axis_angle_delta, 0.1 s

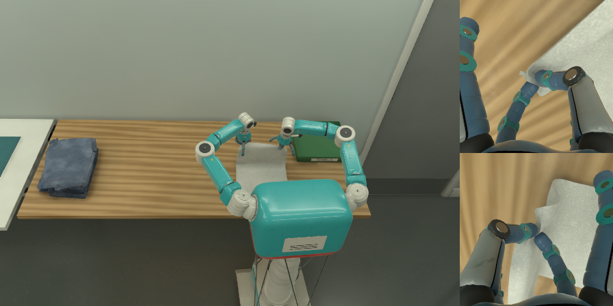R 529 -37 138, 23 -2 -97, -73 66 -19, 0, tips 0 -7 120, 75 0 122, 0 6 118, -76 0 122. L 561 188 153, 22 -1 -97, -8 -100 0, 0, tips 0 8 120, 75 0 122, 0 -6 119, -75 0 122. Base. Camera -970 489 1643, 70 -11 -71, -11 -99 4

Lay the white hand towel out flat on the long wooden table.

right position: 1.7 -0.1 -1.8; rotation: -0.51 0.86 0.00 0.8; gripper: 0.0; thumb: 0.0 2.4 -2.0; index: 0.1 0.0 0.0; middle: 0.0 -3.0 -2.9; ring: 0.0 0.0 0.0
left position: 1.8 -0.1 -1.8; rotation: 0.18 0.98 0.00 0.6; thumb: 0.0 -2.4 -2.0; index: 0.0 0.0 0.0; middle: 0.0 3.0 -3.0; ring: -0.1 0.0 0.0
base: 0.0 0.0 0.0
